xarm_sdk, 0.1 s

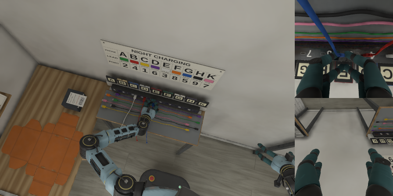R 391 -350 1229, 57 0 -82, 0 100 0, 112, tips 19 -66 131, 19 66 131, -19 66 131, -19 -66 131. L 575 246 908, 88 -6 -47, 6 100 -2, 9, tips 19 8 128, 19 -17 132, -19 -4 130, -19 6 130. Base. Camera 150 156 2227, 32 9 -94, 27 -96 0
right.set_servo_cartesian([390.7, -349.6, 1229.3, 179.9, 34.8, 179.9])
right.set_gripper_position(850)
right.move_thumb(18.6, -65.9, 131.1)
right.move_index(18.6, 65.8, 131.2)
right.move_middle(-18.6, 65.8, 131.2)
right.move_ring(-18.6, -65.8, 131.2)
left.set_servo_cartesian([575.2, 246.4, 908.2, -177.0, 61.8, 179.3])
left.set_gripper_position(68)
left.move_thumb(19.1, 8.0, 128.0)
left.move_index(18.6, -17.1, 131.7)
left.move_middle(-18.6, -3.7, 129.9)
left.move_ring(-18.6, 5.8, 130.0)
base.move(0.0, 0.0, 0.0)

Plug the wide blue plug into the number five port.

right.set_servo_cartesian([390.7, -349.5, 1229.3, 179.9, 34.8, 179.9])
right.move_thumb(18.6, -65.8, 131.2)
right.move_index(18.6, 65.7, 131.2)
right.move_middle(-18.6, 65.7, 131.2)
right.move_ring(-18.6, -65.7, 131.2)
left.set_servo_cartesian([577.2, 247.9, 906.9, -175.3, 64.2, 176.8])
left.set_gripper_position(0)
left.move_thumb(19.1, -14.0, 115.0)
left.move_index(17.6, 18.9, 111.7)
left.move_middle(-18.6, 28.0, 105.4)
left.move_ring(-18.6, -25.9, 106.4)
